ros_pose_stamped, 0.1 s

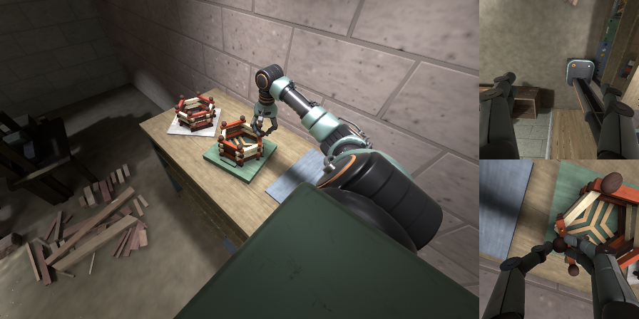R 460 -545 1051, -1 0 -100, 88 47 -1, 16, tips 0 -17 145, 12 15 146, -12 16 146. L 381 352 1341, 0 0 -100, 0 -100 0, 126, tips 0 75 145, 12 -74 147, -12 -74 147. Base. Head -45 50. Camera 108 -55 1583, 45 -45 -77, -71 -71 0
right_pose: {position: {x: 0.4597, y: -0.5452, z: 1.0505}, orientation: {x: -0.514, y: -0.858, z: 0.002, w: 0.005}}
right_gripper: {position: 0.0157}
right_thumb: {thumb_x: 0.0000, thumb_y: -0.0173, thumb_z: 0.1450}
right_index: {index_x: 0.0115, index_y: 0.0153, index_z: 0.1461}
right_middle: {middle_x: -0.0115, middle_y: 0.0156, middle_z: 0.1461}
left_pose: {position: {x: 0.3808, y: 0.3522, z: 1.3415}, orientation: {x: -1.000, y: 0.000, z: 0.001, w: 0.000}}
left_gripper: {position: 0.1261}
left_thumb: {thumb_x: 0.0000, thumb_y: 0.0751, thumb_z: 0.1454}
left_index: {index_x: 0.0115, index_y: -0.0741, index_z: 0.1465}
left_middle: {middle_x: -0.0115, middle_y: -0.0741, middle_z: 0.1465}
base: {forward: 0.0000, left: 0.0000, turn_left: 0.000}
head: {pan: -0.784, tilt: 0.874}

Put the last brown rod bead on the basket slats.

right_pose: {position: {x: 0.4645, y: -0.5364, z: 1.0474}, orientation: {x: -0.514, y: -0.858, z: -0.001, w: 0.000}}
right_gripper: {position: 0.0002}
right_thumb: {thumb_x: 0.0000, thumb_y: -0.0091, thumb_z: 0.1419}
right_index: {index_x: 0.0115, index_y: 0.0091, index_z: 0.1441}
right_middle: {middle_x: -0.0115, middle_y: 0.0094, middle_z: 0.1440}
left_pose: {position: {x: 0.3798, y: 0.3520, z: 1.3418}, orientation: {x: -1.000, y: 0.000, z: 0.001, w: -0.001}}
base: {forward: 0.0001, left: 0.0000, turn_left: 0.000}
head: {pan: -0.782, tilt: 0.873}
